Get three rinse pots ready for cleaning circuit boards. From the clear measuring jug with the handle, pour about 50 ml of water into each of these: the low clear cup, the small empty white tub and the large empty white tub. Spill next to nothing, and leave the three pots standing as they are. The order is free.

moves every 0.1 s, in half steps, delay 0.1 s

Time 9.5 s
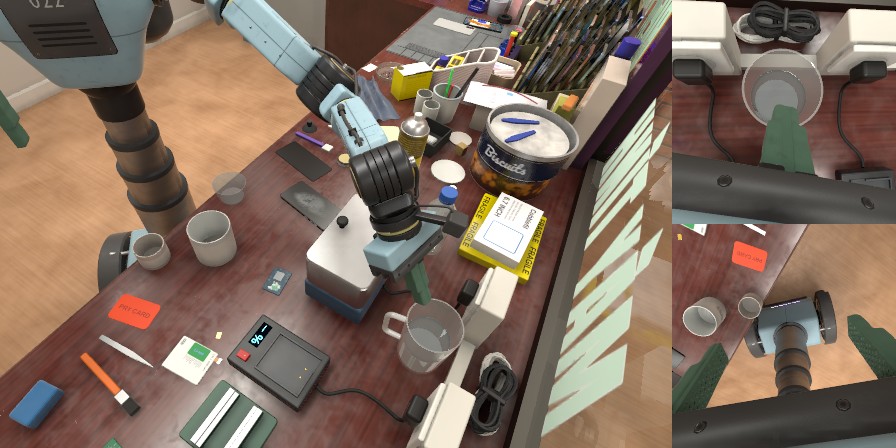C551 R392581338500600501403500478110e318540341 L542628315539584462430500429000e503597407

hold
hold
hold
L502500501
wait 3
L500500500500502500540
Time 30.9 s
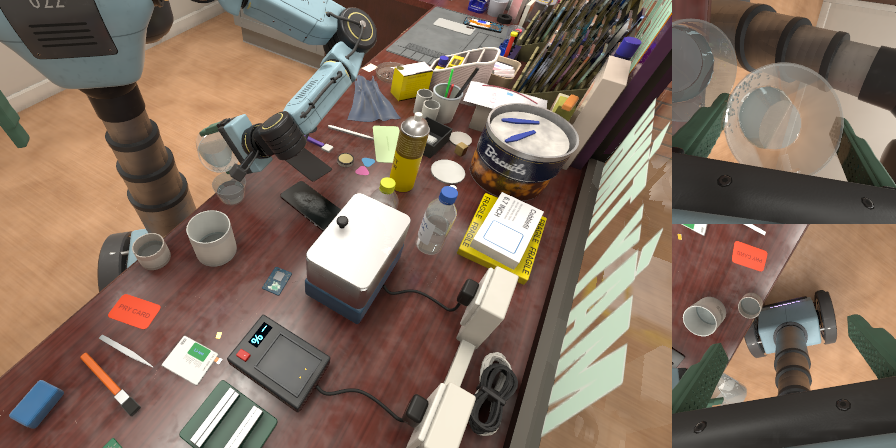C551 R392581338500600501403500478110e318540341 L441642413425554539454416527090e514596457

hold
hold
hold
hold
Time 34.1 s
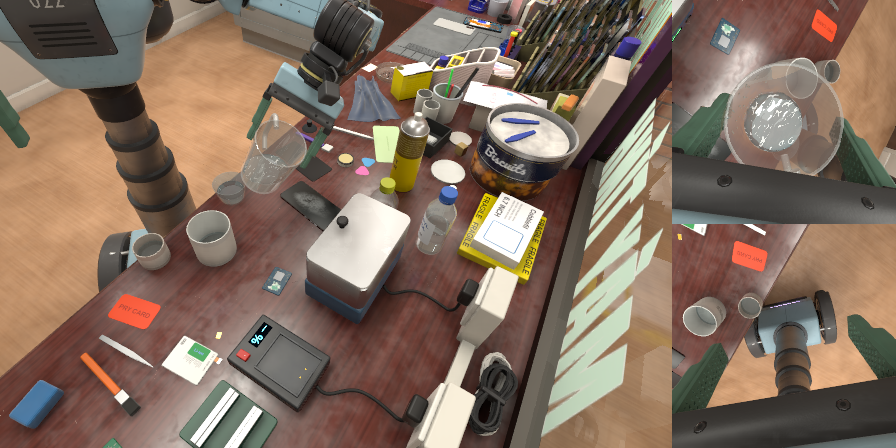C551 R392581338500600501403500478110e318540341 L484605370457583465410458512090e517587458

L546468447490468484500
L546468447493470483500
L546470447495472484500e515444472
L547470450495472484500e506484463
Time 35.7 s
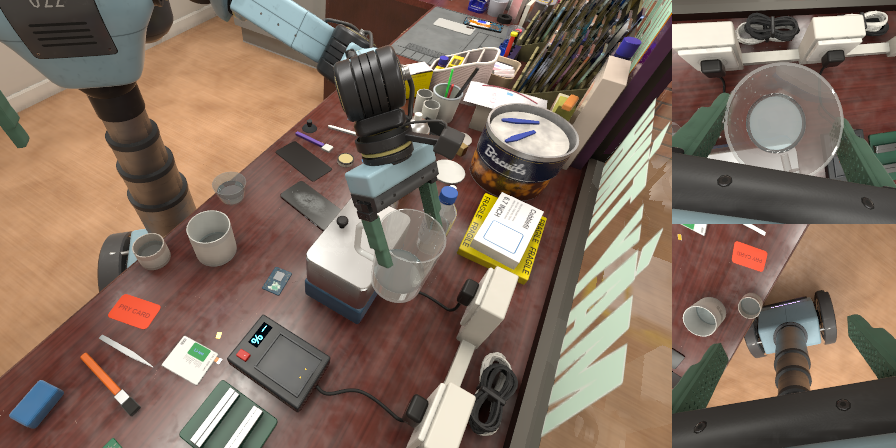C551 R392581338500600501403500478110e318540341 L536606319535585460426500433090e510586411

L548588460501490498500
L540594467
L530596473500498500500
L525592479
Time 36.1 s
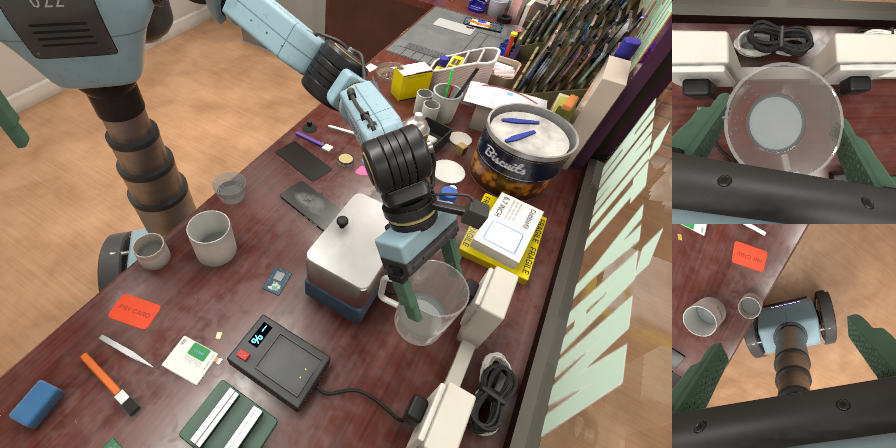C551 R392581338500600501403500478110e318540341 L545623312538584462429500430090e505589404

L516578486
L510562494500500500500
L503544499
L500532500
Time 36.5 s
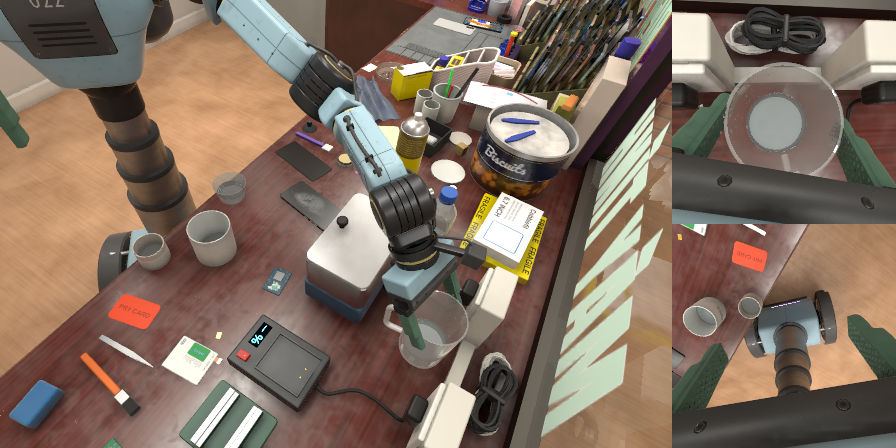C551 R392581338500600501403500478110e318540341 L549639309538584462429500429090e500592399

L498522499
L500514500
L500506500
hold
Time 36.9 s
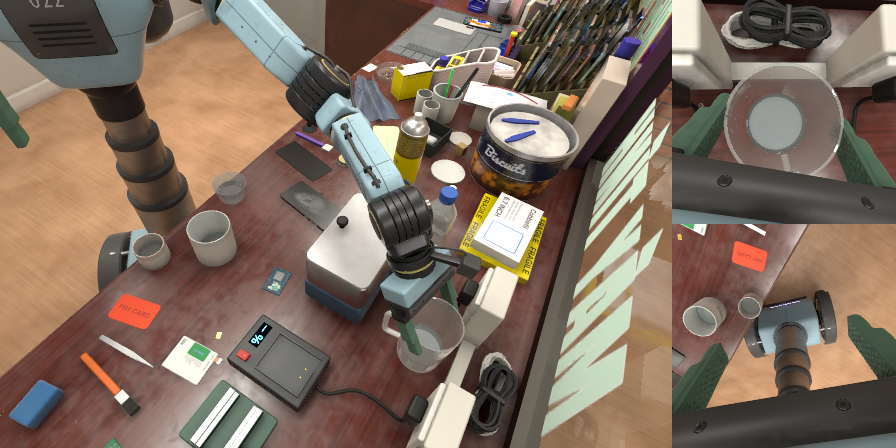C551 R392581338500600501403500478110e318540341 L549642309538584462429500429090e499593398

hold
L500500500498500499520
hold
L501500503
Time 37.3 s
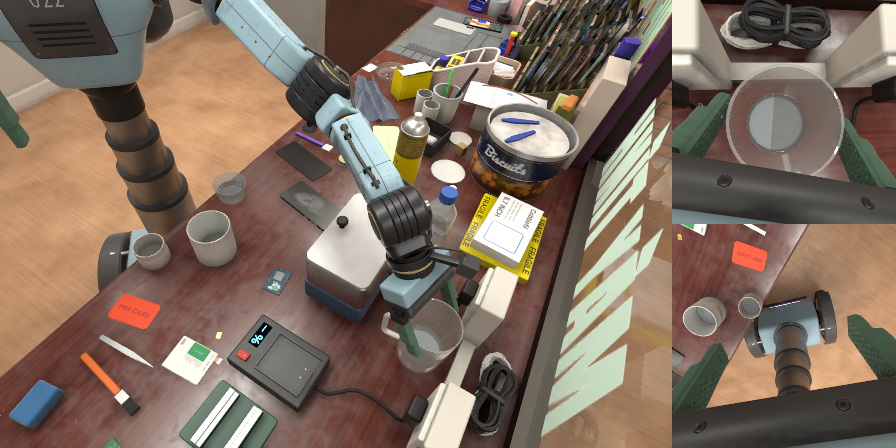C551 R392581338500600501403500478110e318540341 L549642309538584461429500429108e499594399

hold
hold
L496494503
L495486506
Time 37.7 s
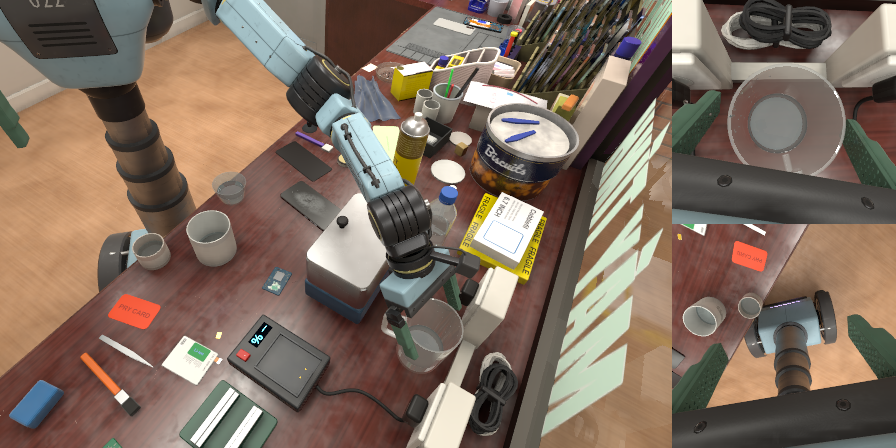C551 R392581338500600501403500478110e318540341 L549642309538584461429500429110e499594399

L488470514
L478454520
L476438524
L476430524
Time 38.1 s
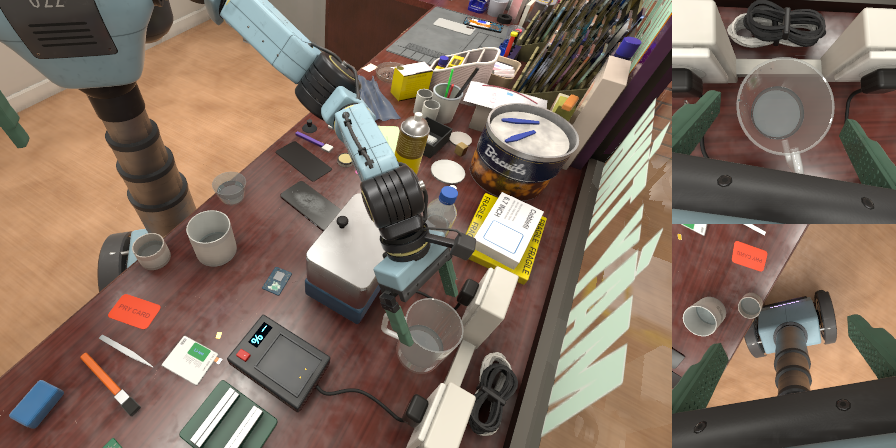C551 R392581338500600501403500478110e318540341 L545634312539584461429500429110e502594404

L480428521502500501500
L482432518
L487446511
L492468507
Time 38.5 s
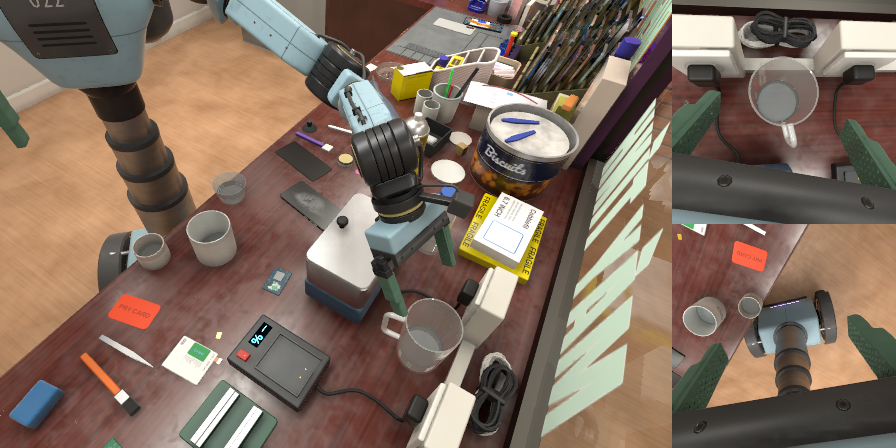C551 R392581338500600501403500478110e318540341 L541619317538584462429500429110e507592409

L497484505
L499494502
hold
hold
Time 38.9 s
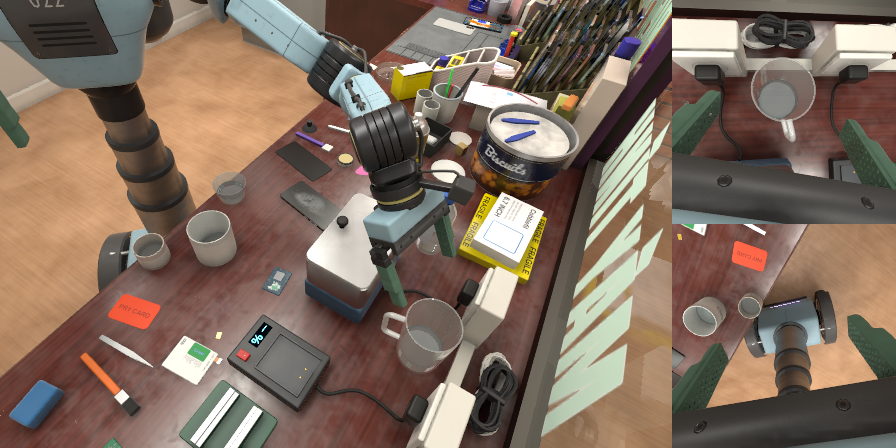C551 R392581338500600501403500478110e318540341 L540616317538584462429500429110e508590409

hold
hold
hold
hold
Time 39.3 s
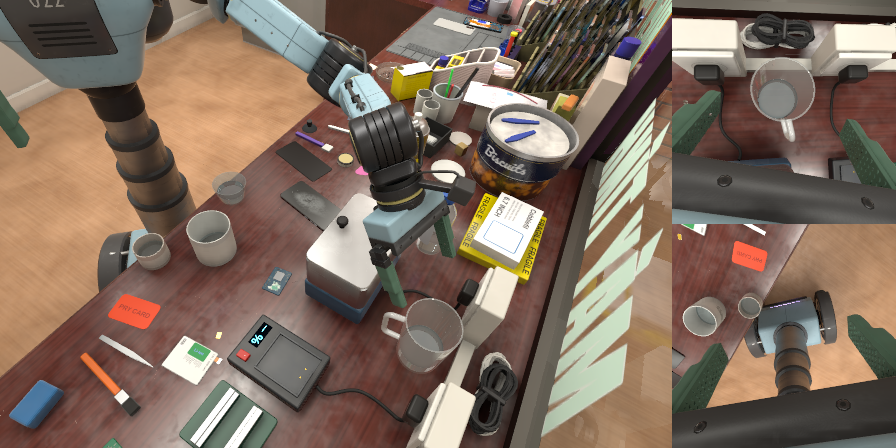C551 R392581338500600501403500478110e318540341 L540616317538584462429500429110e508590409

hold
hold
hold
hold
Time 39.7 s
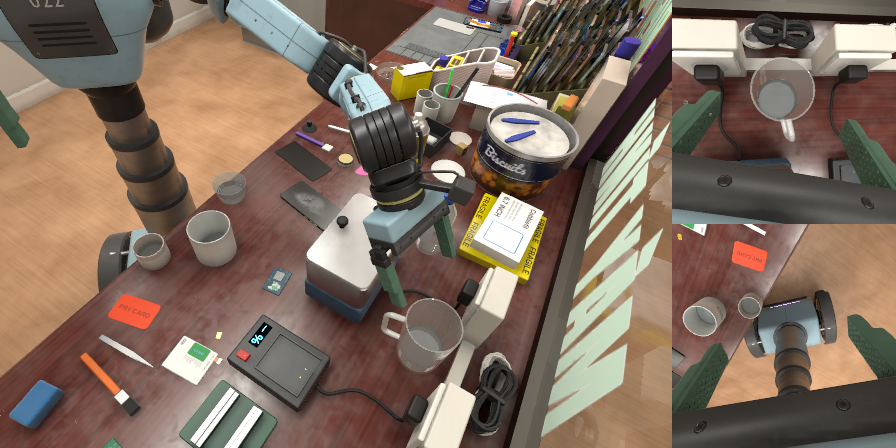C551 R392581338500600501403500478110e318540341 L540616317538584462429500429110e508590409

hold
hold
hold
hold
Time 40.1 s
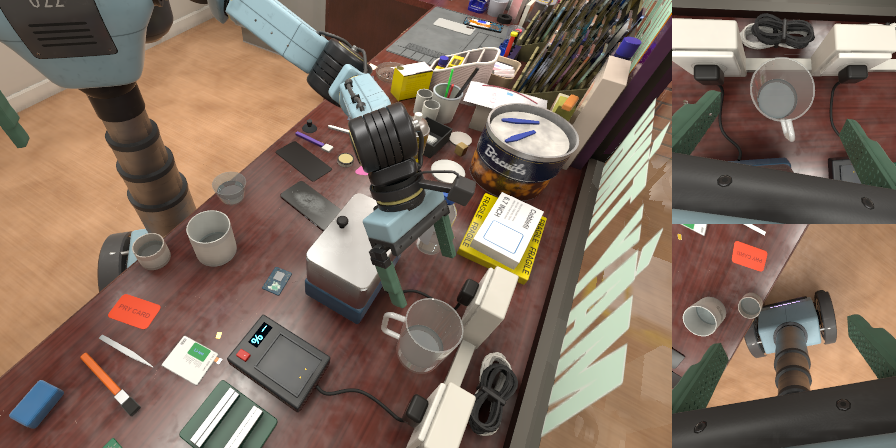C551 R392581338500600501403500478110e318540341 L540616317538584462429500429110e508590409

hold
hold
hold
hold
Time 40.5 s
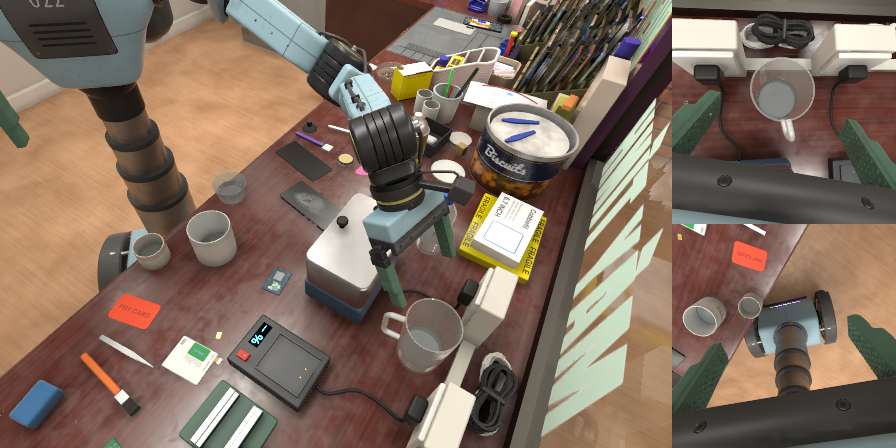C551 R392581338500600501403500478110e318540341 L540616317538584462429500429110e508590409

done
